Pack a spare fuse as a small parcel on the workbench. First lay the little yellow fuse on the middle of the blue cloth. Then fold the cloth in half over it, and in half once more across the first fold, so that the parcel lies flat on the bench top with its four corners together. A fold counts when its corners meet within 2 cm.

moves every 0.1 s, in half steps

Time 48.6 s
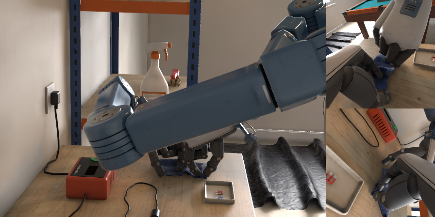C514 R533638630503593536400500508000t522556675i523580676m510564589r486561579l469559572e617527689 L510637634522594472421500438029t521471676i521402678m509438605r486443594l470445584e480581527

L500508496t499501501
L498508496t499499501i499493501
L498508496t499498501i499495501
L498508494t499497500i499497501
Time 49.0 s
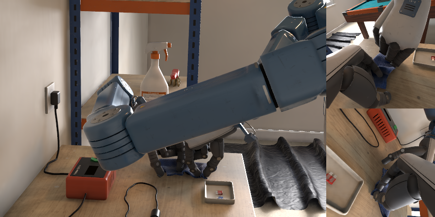C514 R533638630503593536400500508000t522556675i523580676m510564589r486561579l469559572e617527689 L509637634522594472421500438029t521469677i521398679m509438605r486443594l470445584e480581527

L496506494t499497500i499499501
L496506494t499497500i499501500
L496506494i499504500
L494506494t500498499i499506499
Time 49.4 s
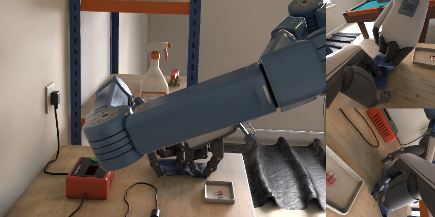C514 R533638630503593536400500508000t522556675i523580676m510564589r486561579l469559572e617527689 L508637633522594473421501438026t521465677i521396679m509438605r486443594l470445584e479581526

L494506494t500498499i500507499
L494504492i500508499
L494504492i500508499
L496498494t501500500i500508499
